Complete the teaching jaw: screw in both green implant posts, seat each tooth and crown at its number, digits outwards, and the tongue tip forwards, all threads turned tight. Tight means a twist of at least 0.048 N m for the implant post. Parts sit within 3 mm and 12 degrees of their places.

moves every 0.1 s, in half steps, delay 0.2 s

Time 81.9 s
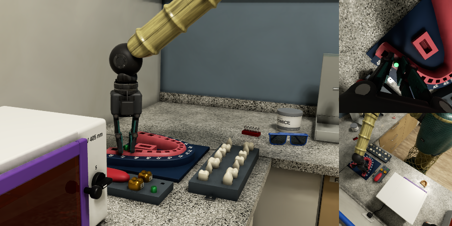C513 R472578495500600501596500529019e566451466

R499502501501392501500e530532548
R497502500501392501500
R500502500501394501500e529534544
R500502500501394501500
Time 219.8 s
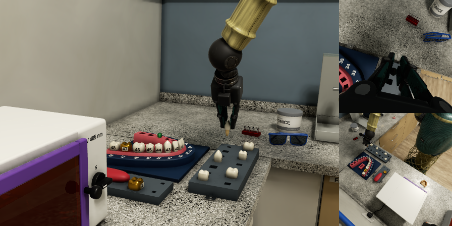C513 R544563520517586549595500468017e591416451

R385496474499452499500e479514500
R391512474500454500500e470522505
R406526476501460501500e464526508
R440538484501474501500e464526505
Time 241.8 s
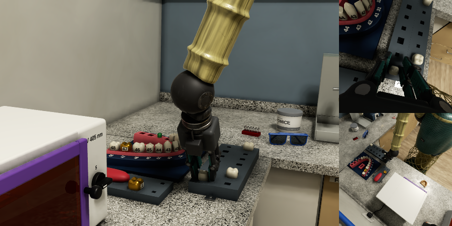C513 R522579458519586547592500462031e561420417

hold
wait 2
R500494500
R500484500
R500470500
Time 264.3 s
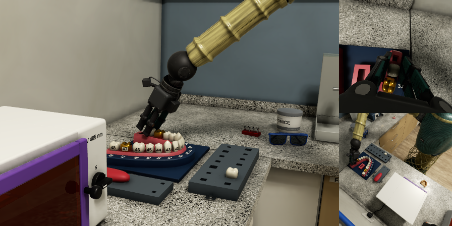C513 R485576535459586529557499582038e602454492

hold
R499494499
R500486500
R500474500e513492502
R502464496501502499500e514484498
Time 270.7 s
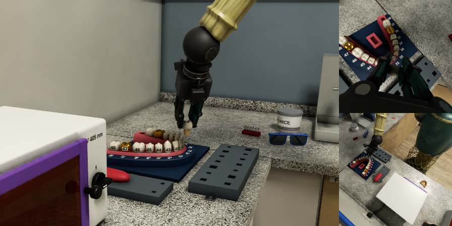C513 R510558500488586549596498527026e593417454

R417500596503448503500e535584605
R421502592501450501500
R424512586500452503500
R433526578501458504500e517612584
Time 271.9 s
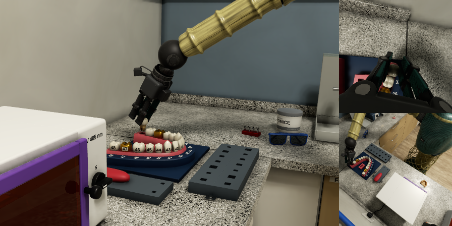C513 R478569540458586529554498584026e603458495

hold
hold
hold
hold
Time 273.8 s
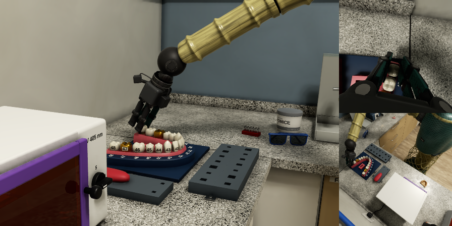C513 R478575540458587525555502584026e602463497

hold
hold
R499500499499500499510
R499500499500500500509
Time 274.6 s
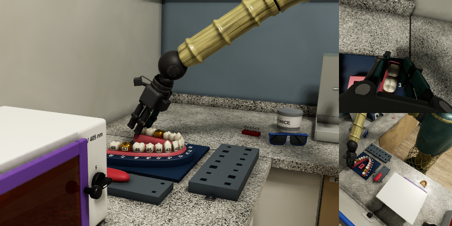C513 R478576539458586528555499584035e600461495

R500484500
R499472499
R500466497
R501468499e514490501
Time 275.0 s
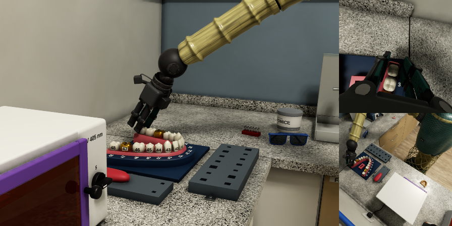C513 R478574539458586528555500584035e601460495

R500476500e511496503
R500488500
R500496500
hold
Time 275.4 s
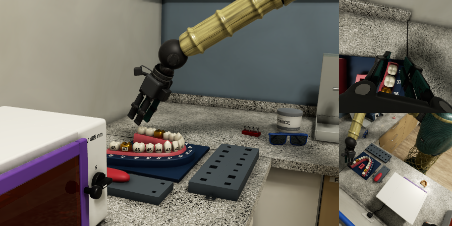C513 R478568539458586528555499584035e603458495

R499498499
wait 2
R498498489500498497524
R495498470497498494500
R486498437493496490500
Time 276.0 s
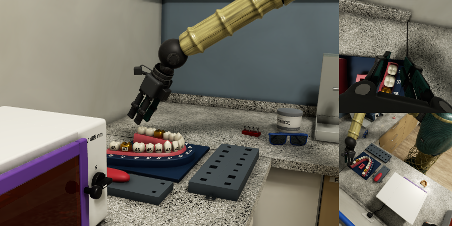C513 R478568539458586528555500584035e603458495

R481500407491494484500e473490482
R475500388490492482500e463490477
R475498383490492480500e458492474
R477498381488492478500e453494472
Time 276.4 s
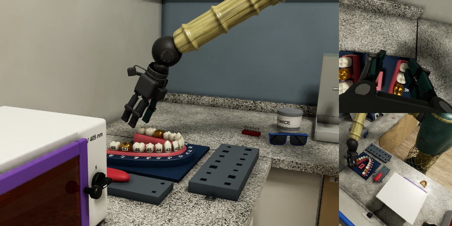C513 R476567526464590523552499585059e599456492

R475500380488492478500e449496470
R475500380490492480500e445498469
R475500380490492480500e444502467
R475500380488492478500e443506463
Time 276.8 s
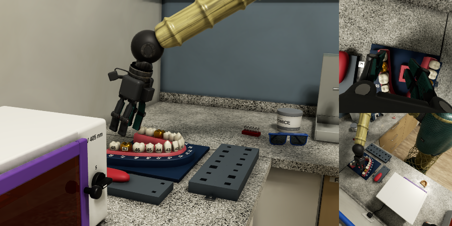C513 R470567501476596514547499588059e589454486

R477500384488492478500e440508460
R476510392491492481500e440514463
R480522405492494483500e444520467
R489534440493496490500
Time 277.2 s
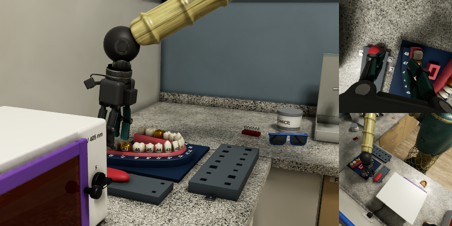C513 R464567475491599505541499591059e576454478

R493538474496498496500
R499528493
R501514499
hold
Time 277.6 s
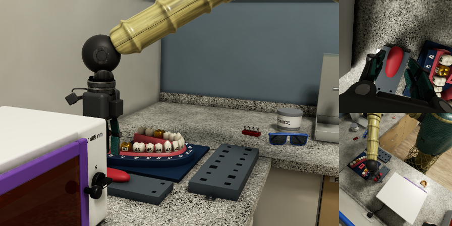C513 R461574461500600501538499592059e567459473

hold
hold
hold
hold
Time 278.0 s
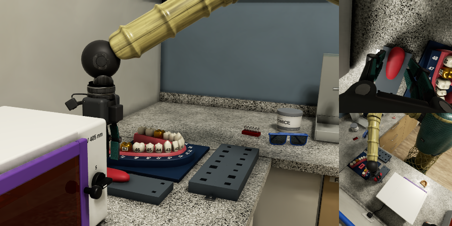C513 R461575461500600501538500592059e566460473

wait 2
R501508499
R504518499
R504528499
R501532499
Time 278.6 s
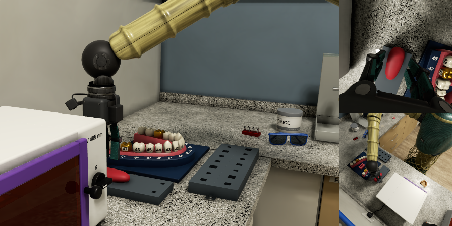C513 R461576461500600501538500592059e566460473

R500530500e491518502
R500522500503500500500e494514503
R500510500e499506501
Re500500500
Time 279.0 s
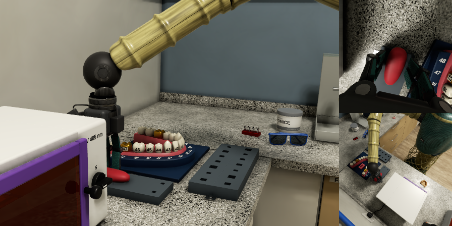C513 R462583461500600500538500593059e565463473

hold
hold
R500500500500500500460
R500500500500500500460
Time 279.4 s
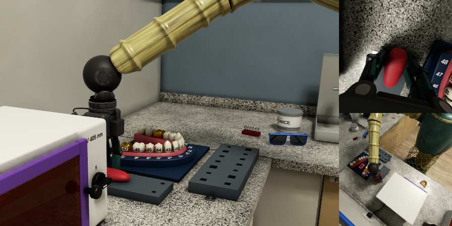C513 R462584461500600502538499592059e564464473

R500500500500500500460
R500500500500500500460
R500500500500500500490
R500500500500500500490
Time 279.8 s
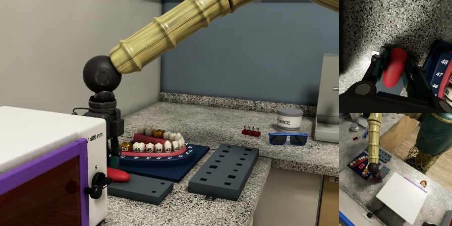C513 R462584461500600501538499592046e564464473

R500500500500500500490
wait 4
R500494500
R500484500
R500468497
R501452499
R504434510
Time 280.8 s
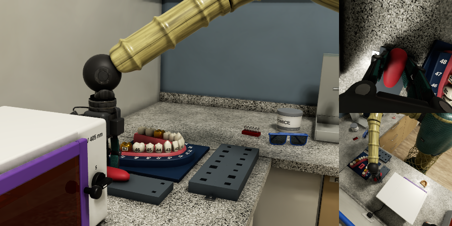C513 R462583461500600501538499593046e565463473

R511426528e535470512
R524438559e548482530
R539462591e556492541
R548482613e561502547
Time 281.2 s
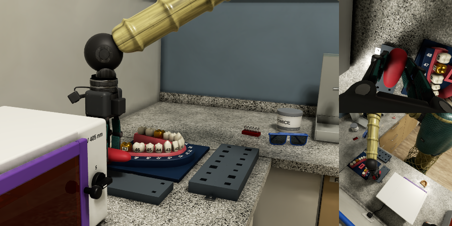C513 R463569464500600502538499592046e570456474

R550494622e560510549
R550498622e555516547
R549500617e551518542
R544518606e541526536
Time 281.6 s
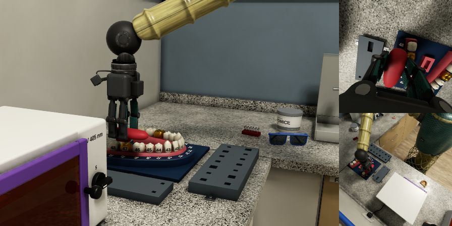C513 R473564486500600501538499592046e583457484

R538536587e527530530
R521546554e510530520
R509544522
R501530504
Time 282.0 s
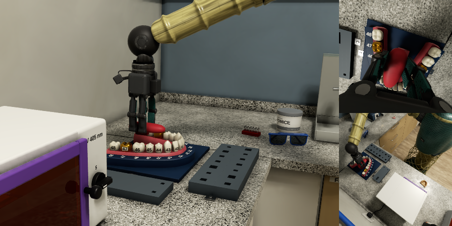C513 R483568509500600501538499593046e592462492

R499514499
hold
hold
hold
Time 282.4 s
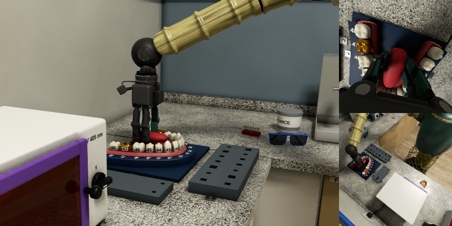C513 R484575512500600501538499593046e592466493

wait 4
R500498497
hold
hold
R500498500
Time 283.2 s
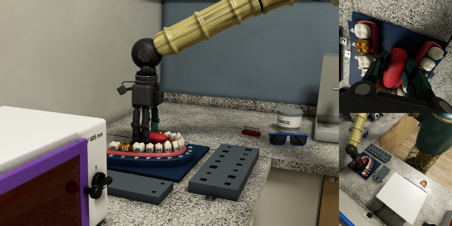C513 R484575512500600501538499592046e592466493

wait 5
R500504500500498500500
R499512501
R497518500
R499520499
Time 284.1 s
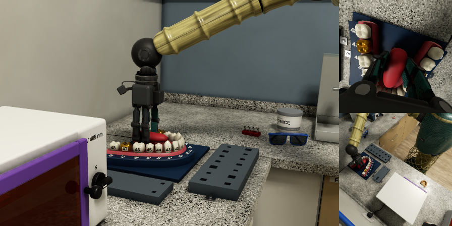C513 R484575512500600501537499593046e592466493

R501520499
R501518499
R500510500
hold
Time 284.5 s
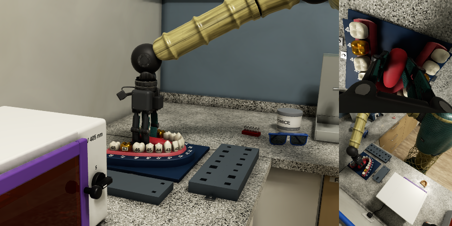C513 R484580512500600501537499593046e590468494

hold
R499502499501500501520
hold
hold
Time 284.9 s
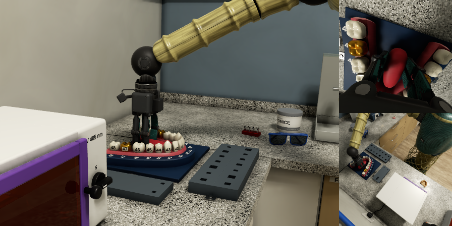C513 R484581513500600501537499593046e590468494

hold
R501496499
R501492499
R500486500
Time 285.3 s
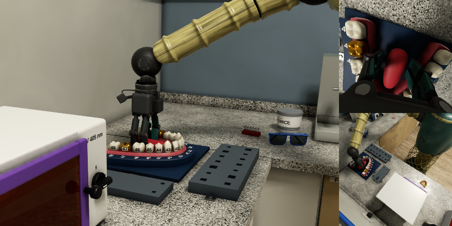C513 R484581512499600502537499593066e590468494

R500476500
R500464500e513490502
R500442497
R502424496
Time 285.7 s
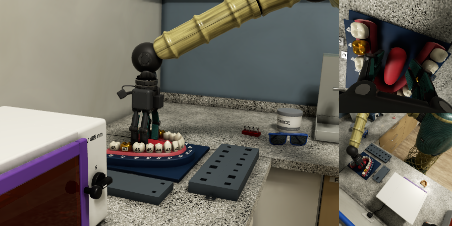C513 R484577513499600502537499593066e591467493

R506412492
R511412485499500499500e527458492
R514410480e532458490
R520412477e532452488
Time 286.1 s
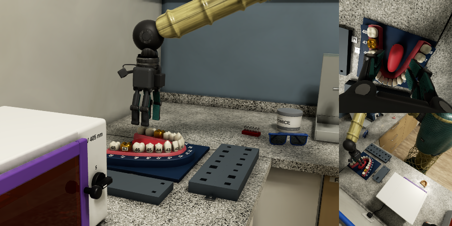C513 R485561511499600502537499593066e595459492

R521420476e532454488
R520436474e526464490
R514460482e516478494
R506482492
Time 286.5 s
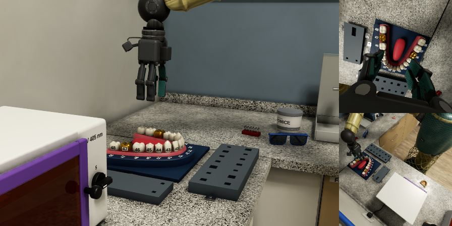C513 R489543506499600501537499593066e602449489

R500494497
R499498499
hold
hold
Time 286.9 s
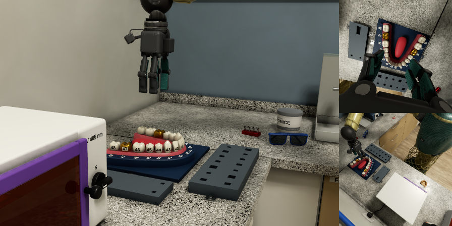C513 R490539505499600501537499593066e605446488

hold
hold
hold
hold
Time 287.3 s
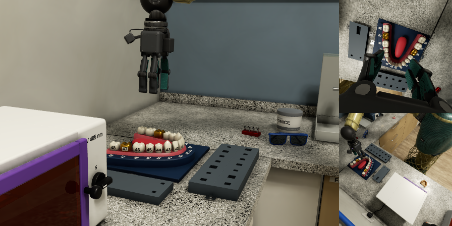C513 R490539505500600501537499593066e605446488

hold
hold
hold
hold
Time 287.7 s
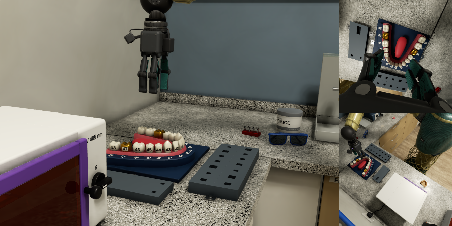C513 R490539505500600501537499593066e605446488

done
